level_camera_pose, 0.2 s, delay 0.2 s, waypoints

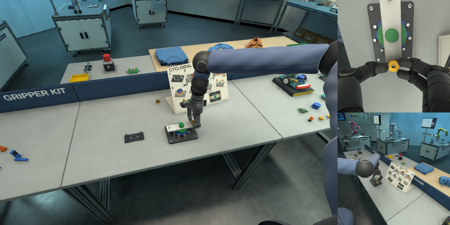R 137 676 615, -1 100 0, -11 0 99, 19, tips 0 -23 159, 15 18 161, -15 18 161. Base. Head -13 44. Camera 756, 0 70 71, 100 0 0
R534669404499600500489500599019t500500500i500500500m500500500 B500500500 E500500

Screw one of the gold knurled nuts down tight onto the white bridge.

R535669404499600500501500600004t500508496i500493497m500489494
